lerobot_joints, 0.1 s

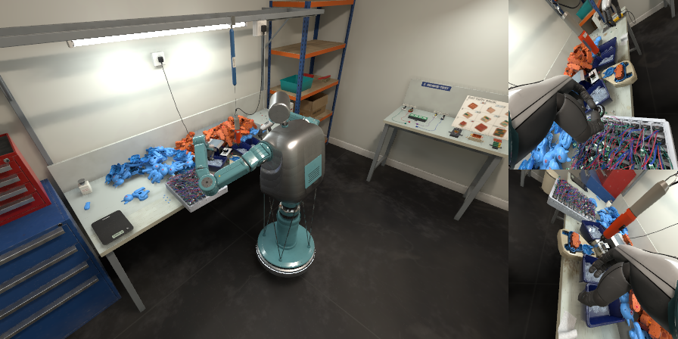R joints 45 62 -28 125 81 -75 -7, 435 -231 191, 0 0 -100, 57 82 0, 45, tips 15 17 125, 21 77 126, 4 76 125. L joints 41 67 -13 119 93 -80 -17, 443 290 242, 4 -3 -100, -57 82 -4, 1, tips 18 -34 106, 19 -56 108, 6 -44 68. Torso joints 253. Base. Camera -665 1055 1110, 56 -59 -59, -73 -68 -1
{"right_j1.pos": 45.4, "right_j2.pos": 62.0, "right_j3.pos": -28.0, "right_j4.pos": 125.5, "right_j5.pos": 81.3, "right_j6.pos": -74.7, "right_j7.pos": -6.7, "right_grip.pos": 47, "right_thumb_x.pos": 14.9, "right_thumb_y.pos": 16.8, "right_thumb_z.pos": 124.6, "right_index_x.pos": 21.0, "right_index_y.pos": 76.6, "right_index_z.pos": 125.7, "right_middle_x.pos": 4.5, "right_middle_y.pos": 76.2, "right_middle_z.pos": 125.2, "left_j1.pos": 41.5, "left_j2.pos": 66.6, "left_j3.pos": -12.7, "left_j4.pos": 119.5, "left_j5.pos": 92.9, "left_j6.pos": -79.5, "left_j7.pos": -17.1, "left_grip.pos": 1, "left_thumb_x.pos": 17.7, "left_thumb_y.pos": -34.2, "left_thumb_z.pos": 106.4, "left_index_x.pos": 19.3, "left_index_y.pos": -55.9, "left_index_z.pos": 108.1, "left_middle_x.pos": 6.5, "left_middle_y.pos": -44.3, "left_middle_z.pos": 67.7, "t1.pos": 252.8, "forward.pos": 0.0, "left.pos": 0.0, "turn_left.pos": 0.0}

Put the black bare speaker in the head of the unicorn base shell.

{"right_j1.pos": 45.4, "right_j2.pos": 62.0, "right_j3.pos": -28.0, "right_j4.pos": 125.5, "right_j5.pos": 81.3, "right_j6.pos": -74.7, "right_j7.pos": -6.7, "right_grip.pos": 46, "right_thumb_x.pos": 14.8, "right_thumb_y.pos": 16.5, "right_thumb_z.pos": 124.6, "right_index_x.pos": 20.9, "right_index_y.pos": 76.7, "right_index_z.pos": 125.7, "right_middle_x.pos": 4.5, "right_middle_y.pos": 76.1, "right_middle_z.pos": 125.2, "left_j1.pos": 41.4, "left_j2.pos": 66.6, "left_j3.pos": -12.7, "left_j4.pos": 119.5, "left_j5.pos": 92.9, "left_j6.pos": -79.5, "left_j7.pos": -17.1, "left_grip.pos": 0, "left_thumb_x.pos": 17.8, "left_thumb_y.pos": -36.4, "left_thumb_z.pos": 105.3, "left_index_x.pos": 18.8, "left_index_y.pos": -53.0, "left_index_z.pos": 106.2, "left_middle_x.pos": 6.5, "left_middle_y.pos": -44.3, "left_middle_z.pos": 67.5, "t1.pos": 252.8, "forward.pos": 0.0, "left.pos": -0.1, "turn_left.pos": 0.0}
